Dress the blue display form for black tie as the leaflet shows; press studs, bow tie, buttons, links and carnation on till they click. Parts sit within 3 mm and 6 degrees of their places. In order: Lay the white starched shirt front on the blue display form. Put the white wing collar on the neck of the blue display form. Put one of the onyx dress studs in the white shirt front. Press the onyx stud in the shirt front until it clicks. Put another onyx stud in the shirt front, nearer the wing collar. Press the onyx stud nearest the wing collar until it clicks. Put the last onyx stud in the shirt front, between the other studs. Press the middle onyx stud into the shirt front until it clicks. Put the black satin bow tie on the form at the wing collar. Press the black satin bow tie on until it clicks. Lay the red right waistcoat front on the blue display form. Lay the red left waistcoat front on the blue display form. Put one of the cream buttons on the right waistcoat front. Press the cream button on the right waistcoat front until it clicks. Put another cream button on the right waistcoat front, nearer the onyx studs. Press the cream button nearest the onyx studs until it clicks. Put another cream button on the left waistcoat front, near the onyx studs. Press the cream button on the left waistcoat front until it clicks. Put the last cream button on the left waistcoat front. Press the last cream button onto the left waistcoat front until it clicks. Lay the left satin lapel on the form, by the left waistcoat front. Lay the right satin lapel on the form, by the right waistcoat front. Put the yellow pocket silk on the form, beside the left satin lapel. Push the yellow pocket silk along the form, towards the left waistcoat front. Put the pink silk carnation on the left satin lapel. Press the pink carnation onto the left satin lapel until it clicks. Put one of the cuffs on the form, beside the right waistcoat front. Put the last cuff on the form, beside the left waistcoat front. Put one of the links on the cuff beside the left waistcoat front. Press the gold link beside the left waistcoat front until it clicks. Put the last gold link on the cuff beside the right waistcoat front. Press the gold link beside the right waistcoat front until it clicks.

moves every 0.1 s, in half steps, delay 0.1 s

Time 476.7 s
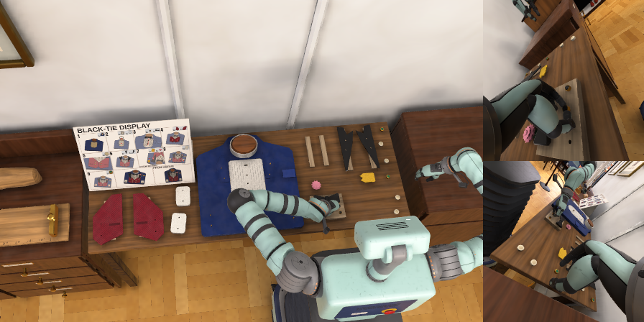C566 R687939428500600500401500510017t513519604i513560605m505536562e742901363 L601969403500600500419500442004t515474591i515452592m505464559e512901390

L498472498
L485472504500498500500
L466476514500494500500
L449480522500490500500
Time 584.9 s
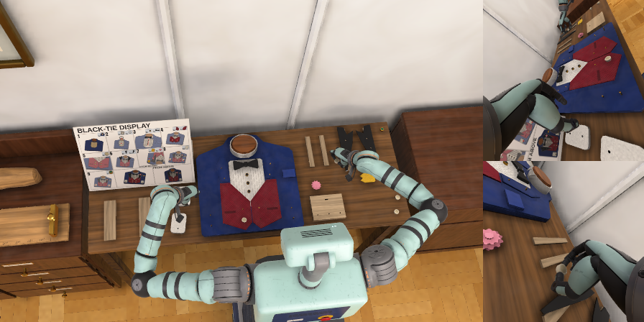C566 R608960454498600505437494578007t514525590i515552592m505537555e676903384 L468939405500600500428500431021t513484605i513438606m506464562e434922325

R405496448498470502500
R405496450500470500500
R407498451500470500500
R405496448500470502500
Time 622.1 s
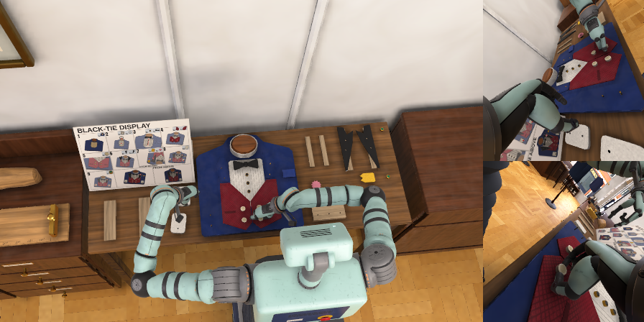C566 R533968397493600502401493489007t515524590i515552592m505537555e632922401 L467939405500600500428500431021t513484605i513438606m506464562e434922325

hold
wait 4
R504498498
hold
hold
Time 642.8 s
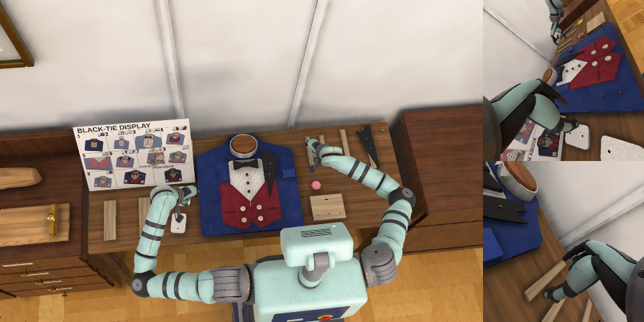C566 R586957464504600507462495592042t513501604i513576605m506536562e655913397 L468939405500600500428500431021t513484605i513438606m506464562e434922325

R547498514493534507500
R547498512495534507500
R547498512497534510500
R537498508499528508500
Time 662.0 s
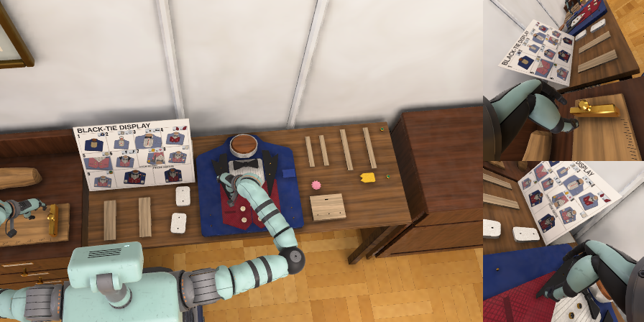C566 R498946419491599493436499577041t513503604i512576605m506536563e554906341 L330939391500600500427500431021t513484605i513438606m506464562e296922312

R502486482504466498500
R502488482504466496500
R500488482504464496500
R500486482504464496500
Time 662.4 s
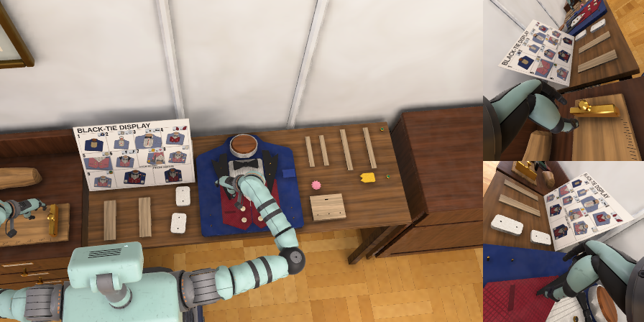C566 R499944415494600495418498557041t513503604i512576605m506536563e554906341 L331939391500600500427500431021t513484605i513438606m506464562e296922312

R500486480504464496500
R502488480502464496500
R502488480502466496500
R502488482504466496500
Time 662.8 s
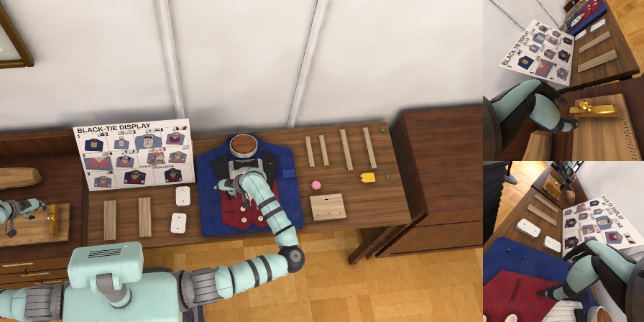C566 R499942412498600497406499535041t513503604i512576605m506536563e553905343 L331939391500600500427500431021t513484605i513438606m506464562e296922312

R500486482504466496500
R500490484502474498500
R501494492500488500500
hold
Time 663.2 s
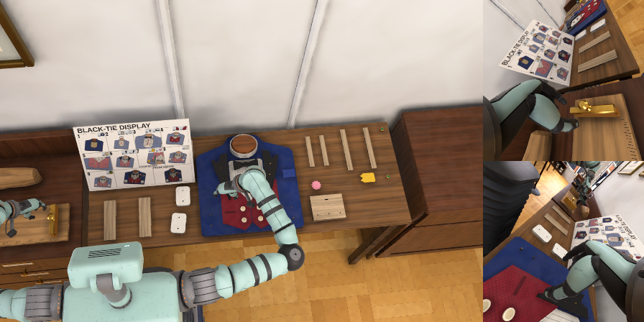C566 R499940409500600500401500511041t513503604i512576605m506536563e553904344 L330939391500600500427500431021t513484605i513438606m506464562e296922312

hold
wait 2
R498498498
hold
hold
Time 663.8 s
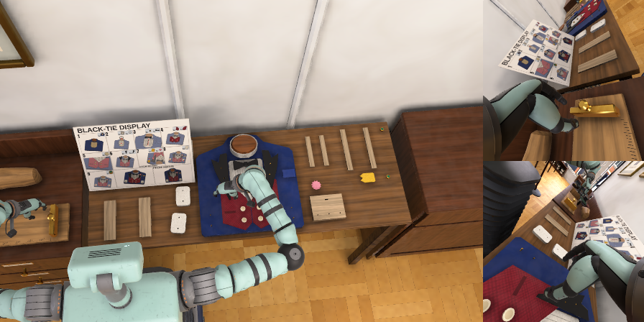C566 R499940409500600499401500511041t513503604i512576605m506536563e553904344 L331939391500600500427500431021t513484605i513438606m506464562e296922312

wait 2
B500495500
B500488500
B500482500
B500477500
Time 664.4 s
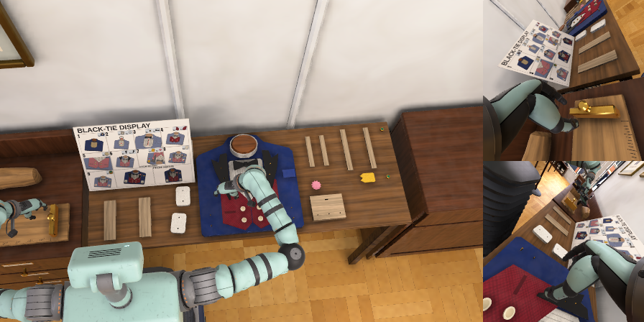C566 R500939409501600499401501511040t513503604i512576605m506536563e555904344 L332940391501600500427501431021t513484605i513438606m506464562e299922312

B500471500
B500465501
B500460501
B500455500
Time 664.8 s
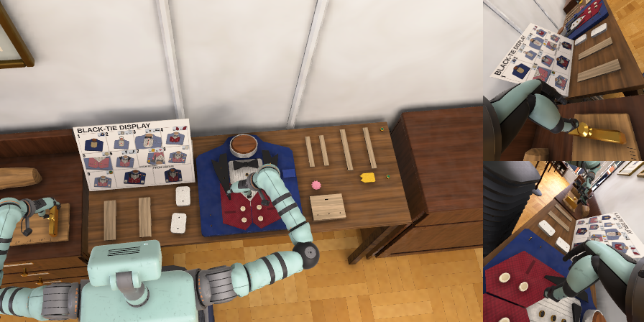C566 R513939410500600499401500510040t513503604i512576605m506536563e568904346 L345939393500600500427500431021t513484605i513438606m506464562e311922313

B500450500
B500446501
B500442501
B500439500
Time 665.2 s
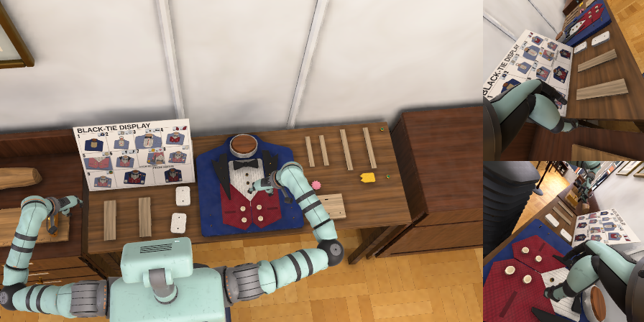C566 R535939413500600499401500510041t513503604i512576605m506536563e589904348 L366939395500600500427500431021t513484605i513438606m506464562e333922315

B500436500
B500433501
B500431501
B500429501
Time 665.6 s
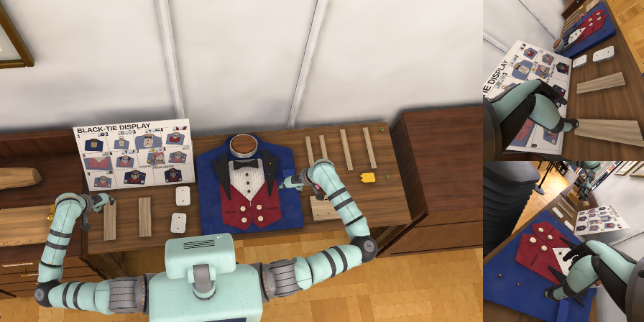C566 R563939416500600499401500510041t513503604i512576605m506536563e617904351 L394939398500600500428500431021t513484605i513438606m506464562e361922318

B501428501
B501428501
B500427500
B500428500
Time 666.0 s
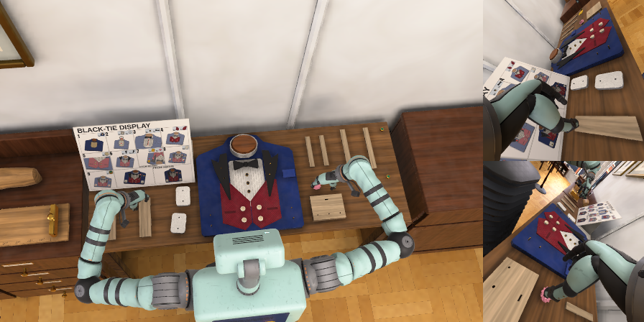C566 R594940419500600499400500510041t513503604i512576605m506536563e649904355 L426939401500600500428500431021t513484605i513438606m506464562e392922321

B500430501
B500430501
B500432501
B500436501
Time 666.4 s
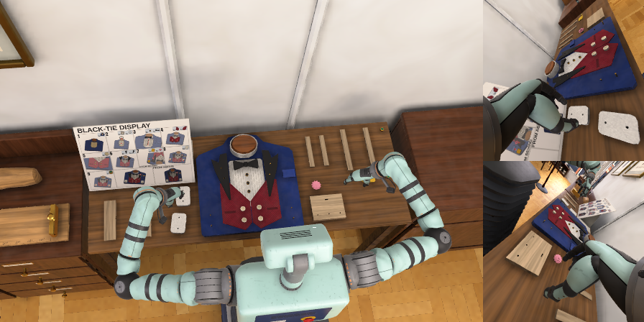C566 R626940423500600499400500510041t513503604i512576605m506536563e680904359 L457939404500600500428500431021t513484605i513438606m506464562e424922324

B500438500
B500441500
B500445501
B500450501
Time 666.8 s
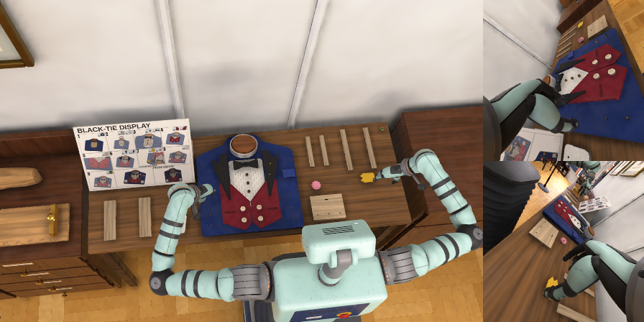C566 R653940426500600499400500510041t513503604i512576605m506536563e707904362 L485939407500600500428500431021t513484605i513438606m506464562e451922327

B500454500
B500459500
B500464500
B500470500
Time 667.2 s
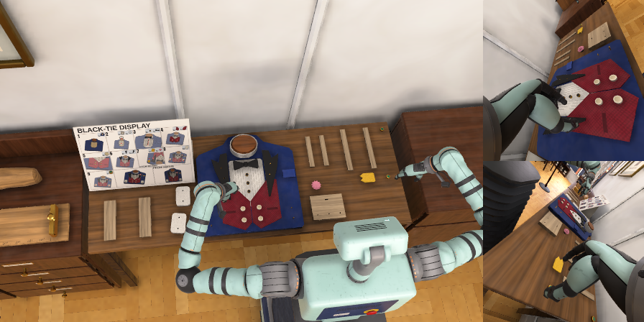C566 R674940429500600499400500509041t513503604i512576605m506536563e728904365 L505939409500600500428500430021t513484605i513438606m506464562e472922329

B500476501
B500481501
B500487500
B500494500
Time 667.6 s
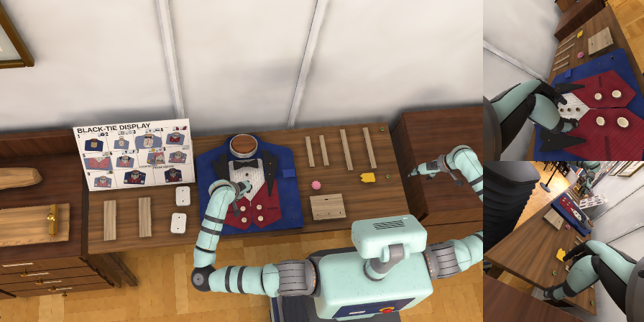C566 R684940430500600499400500509041t513503604i512576605m506536563e739904366 L516939410500600500428500430021t513484605i513438606m506464562e483922330

hold
hold
hold
hold
